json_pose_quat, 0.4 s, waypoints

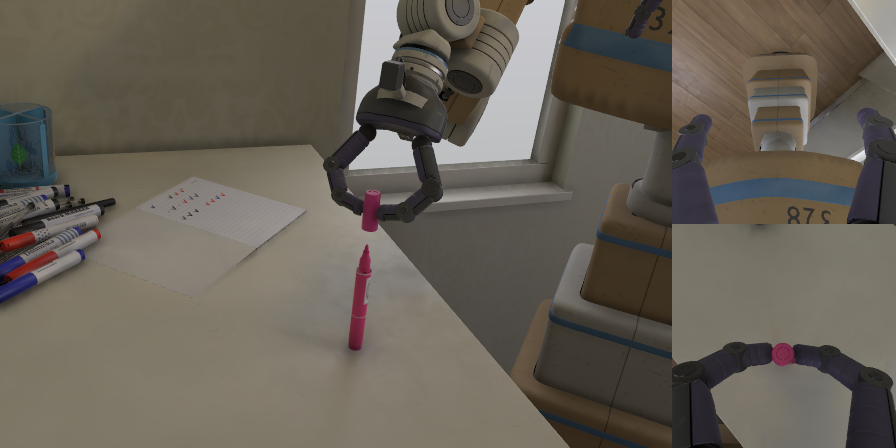R 554 -298 161, 63 1 -78, -1 -100 -1, 12, tips 0 -16 129, 0 13 130. L 282 -33 344, 0 0 -100, 0 -100 0, 126, tips 0 75 146, 0 -74 147. Camera 1169 -72 482, -82 -34 -45, -42 90 9
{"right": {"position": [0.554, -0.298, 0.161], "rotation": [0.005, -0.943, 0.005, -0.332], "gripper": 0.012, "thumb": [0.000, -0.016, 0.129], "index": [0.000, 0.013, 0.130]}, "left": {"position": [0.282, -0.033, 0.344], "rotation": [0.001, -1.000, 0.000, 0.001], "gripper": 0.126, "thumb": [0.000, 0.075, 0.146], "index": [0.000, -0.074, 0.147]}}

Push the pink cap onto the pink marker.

{"right": {"position": [0.556, -0.297, 0.143], "gripper": 0.000, "thumb": [0.000, -0.012, 0.127], "index": [0.000, 0.006, 0.126]}}
